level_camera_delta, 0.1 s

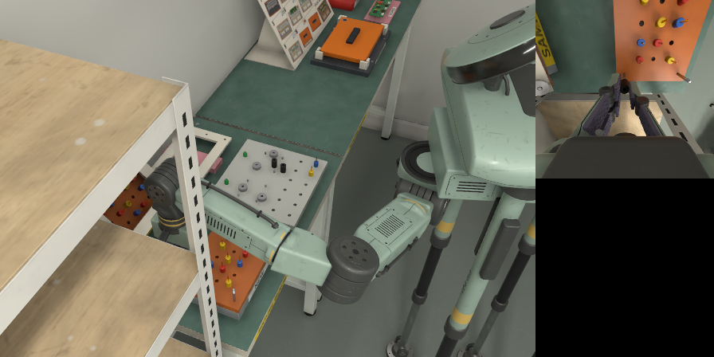R -187 990 739, 0 100 0, 92 0 -40, 13. Base. Camera 1094, 0 71 71, 100 0 0

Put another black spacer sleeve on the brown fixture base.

R500505500500500500488 B500500500
